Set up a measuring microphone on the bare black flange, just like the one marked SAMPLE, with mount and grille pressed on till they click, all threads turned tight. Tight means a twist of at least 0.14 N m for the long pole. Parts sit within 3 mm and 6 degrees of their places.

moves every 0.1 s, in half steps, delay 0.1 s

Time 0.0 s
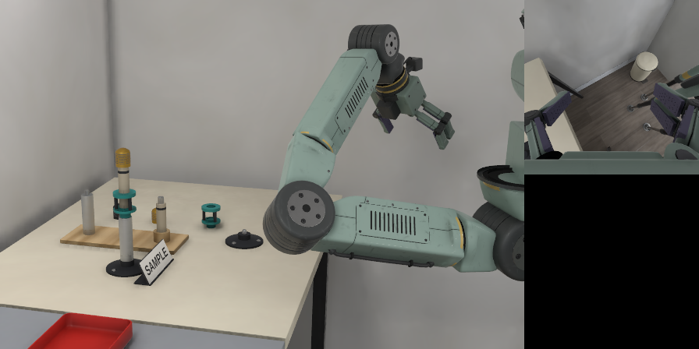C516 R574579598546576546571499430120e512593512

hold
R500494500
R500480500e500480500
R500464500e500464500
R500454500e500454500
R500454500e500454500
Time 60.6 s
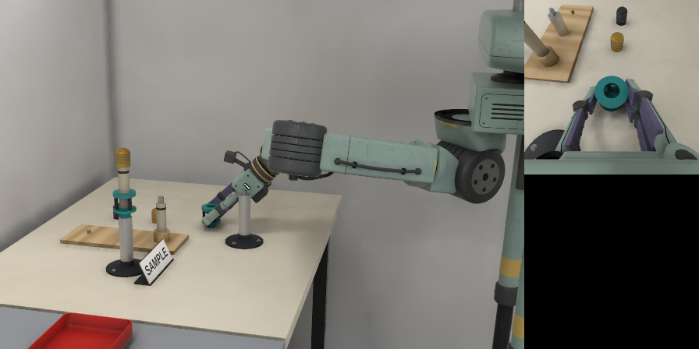C516 R470639648428569508512500599042e513576554

hold
hold
R500498500
R500490500
R499476498500506500500
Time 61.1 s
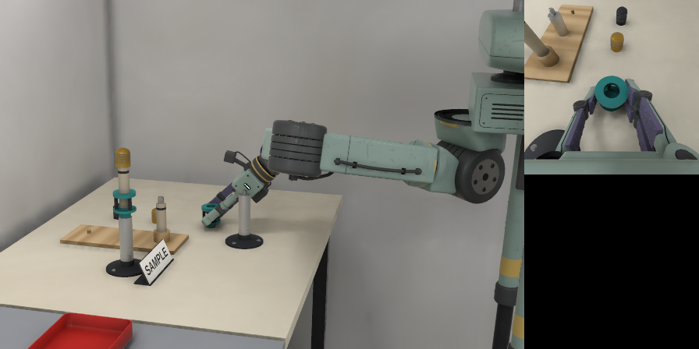C516 R470638648428569508512500599042e513576554

R501456498500512500500e518470475
R507438494502518499500e529462460
R511422487500526500500
R515416480500532500500
R522416474500534500500
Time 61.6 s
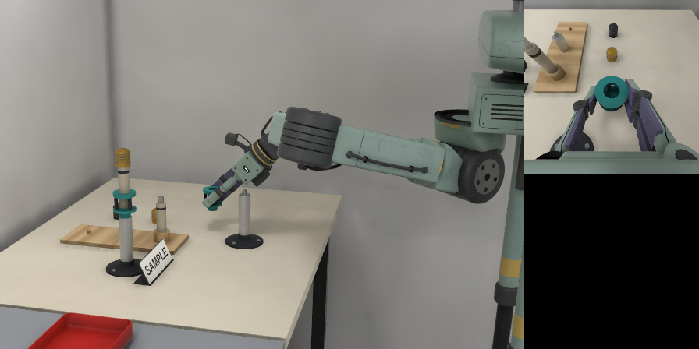C516 R472623646431569520528500596042e522566542

R526420466500534500500
R533422459500534500500
R537432453500534500500
R542442448502536499500
R542458446501534498500
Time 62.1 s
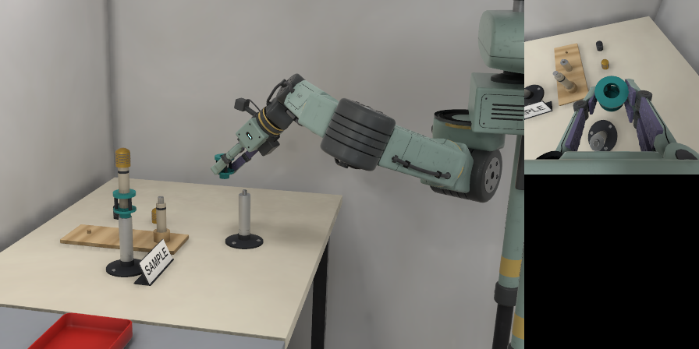C516 R480603635440569540556501583042e542565521

R540478446499532498500
R533500459500526500500
R522518472500520500500
R512524484499512498500
R505520495
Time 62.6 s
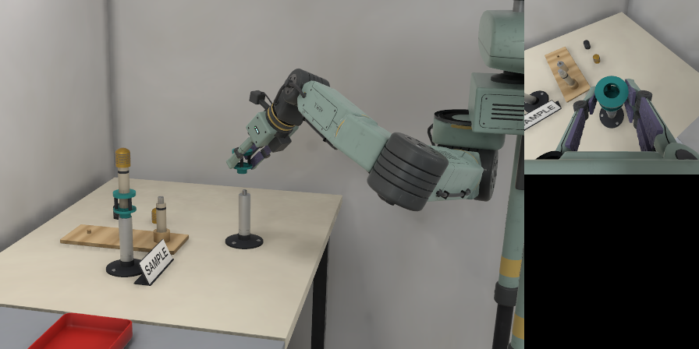C516 R489601624452569554574500567042e553576509

R501512498500502500500
R500506500
R500504500
hold
R500502500
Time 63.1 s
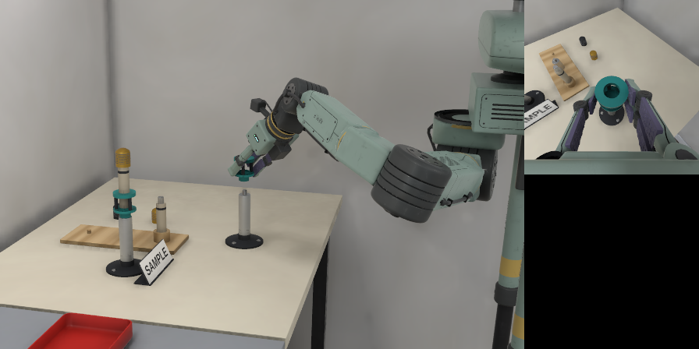C516 R489603624453569554575500566042e554577509

hold
hold
hold
R502514499
R504526499
R501526498
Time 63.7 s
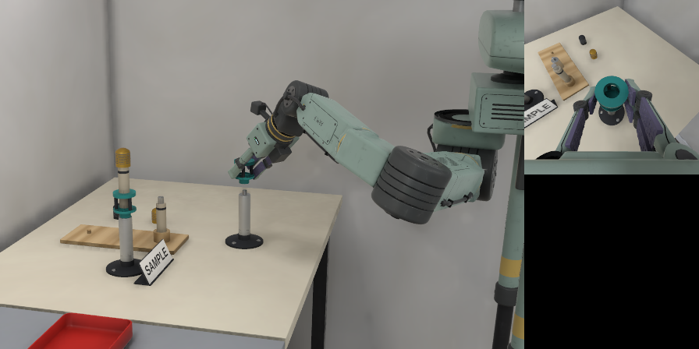C516 R489606624453569554575500566042e554579508

R499518498
R500514500
R500510500
R500508500
R500504500
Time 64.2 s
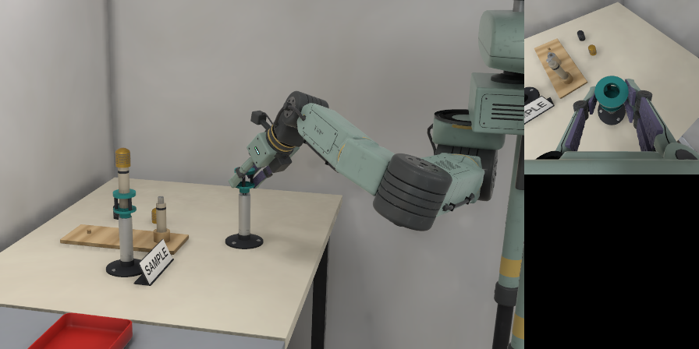C516 R489610623453569554575500566042e554580508

hold
hold
R500504500
R500510500
R500514500
R500518500
